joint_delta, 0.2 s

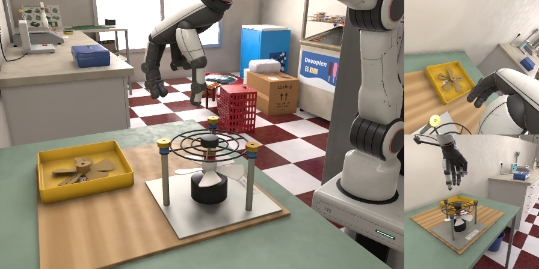R joints 12 11 71 -66 102 38, 597 -235 1078, 0 0 -100, 14 -99 0, 78, tips 21 17 177, 34 117 178, 9 116 178, -14 57 92, -30 55 83. Torso joints 316. Base. Camera 1065 313 1272, -65 -66 -37, -71 70 0

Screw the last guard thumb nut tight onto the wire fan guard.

R549393617606363423502t500499500i500501500m500501500r500500500l500500501 B500500500
